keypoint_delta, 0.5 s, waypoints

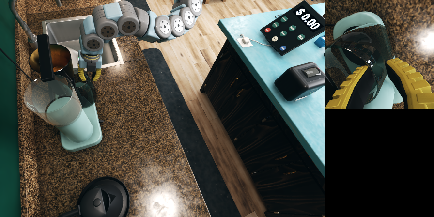R -246 674 485, -25 96 -9, 93 27 26, 21. Base. Camera 857, 10 88 46, 99 -11 0

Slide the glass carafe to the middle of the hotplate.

R557504515470482493458491489 B500500500
